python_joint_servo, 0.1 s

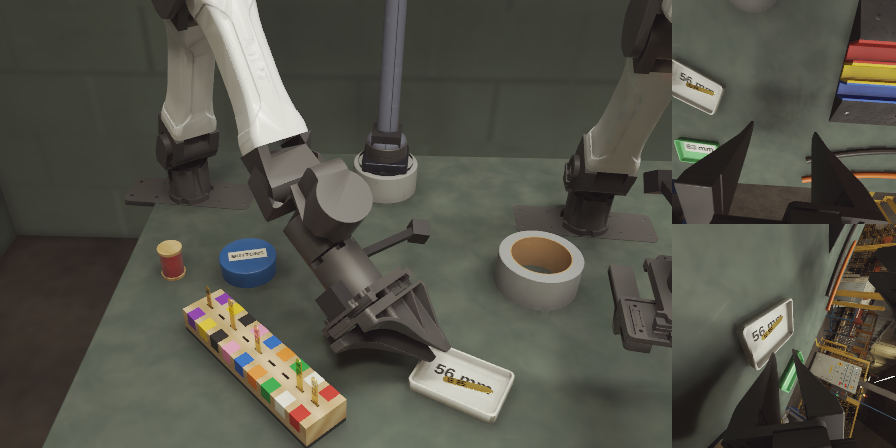R joints 41 21 121 -18 81 68, 389 82 51, 51 67 -55, 11 58 80, 22. L joints 1 26 74 81 88 -2, 399 294 116, -1 -3 -100, 5 100 -3, 75. Camera 906 45 583, -80 -11 -59, -14 99 0
right.servo_j([0.724, 0.367, 2.111, -0.316, 1.406, 1.191])
right.gripper.move(0.022)
left.servo_j([0.009, 0.452, 1.291, 1.414, 1.544, -0.042])
left.gripper.move(0.075)

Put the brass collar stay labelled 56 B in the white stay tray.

right.servo_j([0.724, 0.315, 2.075, -0.226, 1.406, 1.191])
